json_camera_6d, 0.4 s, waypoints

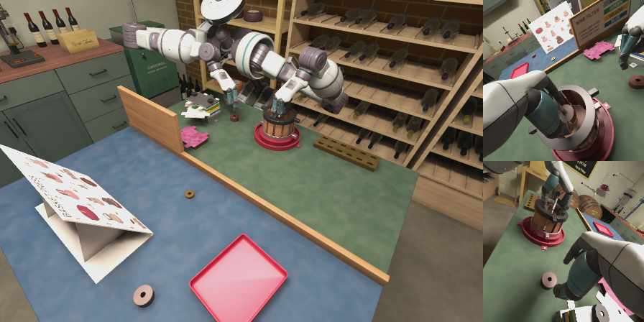R -52 -279 1151, 11 75 65, 45 55 -71, 37, tips 21 19 153, 21 97 155, 9 55 92. L 170 -205 1025, -7 68 73, 68 -50 53, 29, tips 22 -23 153, 22 -90 155, 9 -55 79. Base. Camera 660, 1 -74 -67
{"right": {"position": [-0.052, -0.279, 1.151], "rotation": [0.884, -0.375, 0.278, 0.453, 0.546, -0.705], "gripper": 0.037, "thumb": [0.021, 0.019, 0.153], "index": [0.021, 0.097, 0.155], "middle": [0.009, 0.055, 0.092]}, "left": {"position": [0.170, -0.205, 1.025], "rotation": [-0.727, -0.538, 0.427, 0.683, -0.502, 0.531], "gripper": 0.029, "thumb": [0.022, -0.023, 0.153], "index": [0.022, -0.090, 0.155], "middle": [0.009, -0.055, 0.079]}, "base": [0.000, 0.000, 0.000]}

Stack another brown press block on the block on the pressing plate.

{"right": {"position": [-0.038, -0.263, 1.171], "rotation": [0.888, -0.382, 0.257, 0.452, 0.619, -0.642], "gripper": 0.037, "thumb": [0.021, 0.019, 0.153], "index": [0.021, 0.098, 0.155], "middle": [0.009, 0.055, 0.092]}, "left": {"position": [0.153, -0.275, 0.964], "rotation": [-0.657, -0.587, 0.472, 0.744, -0.409, 0.528], "gripper": 0.026, "thumb": [0.022, -0.027, 0.153], "index": [0.022, -0.088, 0.154], "middle": [0.009, -0.054, 0.093]}, "base": [0.000, 0.000, 0.000]}
